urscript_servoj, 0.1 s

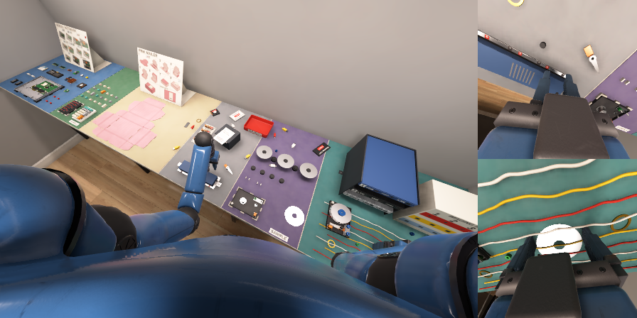R joints 74 13 85 0 -98 -51, 203 -635 12, 0 0 -100, -38 -92 0, 94. L joints -1 10 100 0 -110 0, 492 212 73, 0 0 -100, -2 -100 0, 29. Torso joints 730. Base. Camera 98 10 821, 52 7 -85, 14 -99 0
servoj([1.2866, 0.2273, 1.4788, 0.0004, -1.7063, -0.8945]) # right
rq_move(0) # right
servoj([-0.0102, 0.1777, 1.7407, -0.0027, -1.9189, -0.0060]) # left
rq_move(175) # left
set_torso([0.730])
set_base([0.000, 0.000, 0.0000])

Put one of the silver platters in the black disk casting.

servoj([1.2843, 0.2342, 1.4652, 0.0001, -1.7000, -0.8748]) # right
servoj([-0.0116, 0.1784, 1.7405, -0.0033, -1.9196, -0.0047]) # left
set_base([0.000, 0.000, 0.0003])
